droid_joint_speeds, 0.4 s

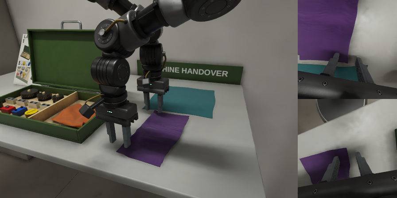R joints 59 -14 -119 80 -66 -26 -1, 300 52 28, 0 -3 -100, -13 99 -3, 41. L joints 70 1 -124 59 -49 -1 -19, 522 81 28, 1 -3 -100, -13 99 -3, 42. Torso joints 945. Base. Camera -8 -280 367, 73 53 -42, 58 -82 -2

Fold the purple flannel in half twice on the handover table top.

[-0.07, -0.01, 0.00, -0.11, 0.01, -0.03, -0.09, 0.62, -0.06, -0.03, -0.02, -0.13, 0.05, 0.05, -0.05, 0.62, -0.001, 0.000, 0.000, 0.000]
